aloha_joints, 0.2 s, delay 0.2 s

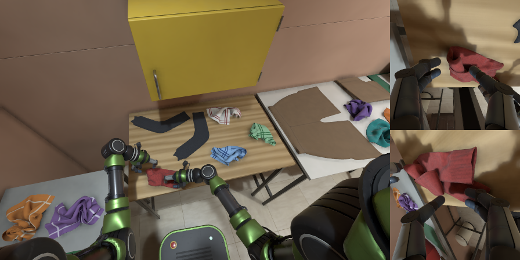R joints -21 -10 91 80 -57 87, 400 70 813, 12 58 -81, -16 -79 -59, 37, tips 0 -28 146, 12 26 147, -12 26 147. L joints 6 3 98 43 -102 93, 481 184 859, 0 -4 -100, 1 -100 4, 53, tips 0 36 145, 12 -34 147, -12 -35 147. Torso joints 682. Base. Head -9 54. Camera 104 -11 1678, 57 -9 -81, -15 -99 0
[0.108, 0.053, 1.710, 0.758, -1.779, 1.627, 0.42, 0.000, 0.036, 0.145, 0.012, -0.034, 0.147, -0.012, -0.035, 0.147, -0.359, -0.183, 1.582, 1.393, -0.988, 1.523, 0.29, 0.000, -0.028, 0.146, 0.012, 0.026, 0.147, -0.012, 0.026, 0.147, 0.682, 0.000, 0.000, 0.000, -0.152, 0.951]

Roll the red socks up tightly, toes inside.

[0.103, 0.160, 1.514, 0.758, -1.834, 1.686, 0.39, 0.000, 0.033, 0.145, 0.012, -0.032, 0.147, -0.012, -0.032, 0.147, -0.360, -0.180, 1.572, 1.397, -0.985, 1.515, 0.29, 0.000, -0.028, 0.146, 0.012, 0.027, 0.147, -0.012, 0.026, 0.147, 0.682, 0.000, 0.000, 0.000, -0.152, 0.949]
